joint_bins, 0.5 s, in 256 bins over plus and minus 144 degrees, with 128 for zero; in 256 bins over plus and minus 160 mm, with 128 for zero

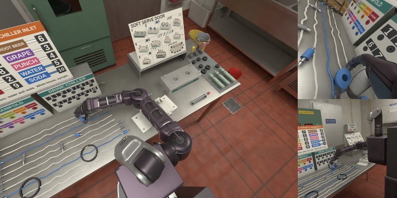R joints 78 4 -93 74 60 -51 35, 542 161 851, -1 0 -100, 71 71 0, 64, tips 13 1 104, 20 78 105, 5 78 105, -8 34 56, -18 33 50. Torso joints 618. Base. Camera 29 27 1703, 42 -30 -86, -52 -85 4

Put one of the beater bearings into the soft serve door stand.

128 128 128 128 128 128 128 129 128 138 128 128 118 128 128 118 128 128 128 128 128 128 128 128 128 128 128
